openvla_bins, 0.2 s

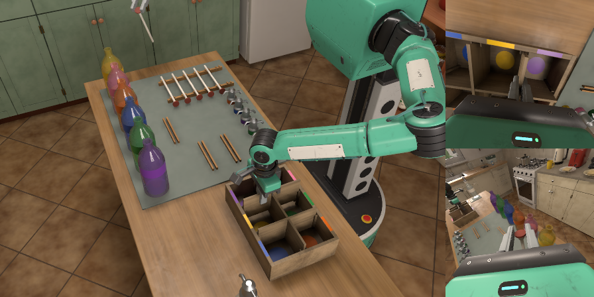R -298 -493 1486, -22 93 -31, -97 -17 18, 24. L 112 141 1207, 2 70 71, -39 -65 65, 5. Base. Camera 1055, -2 -70 -71

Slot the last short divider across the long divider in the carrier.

128 128 128 128 128 128 0 128 135 135 129 127 129 0 128 128 128
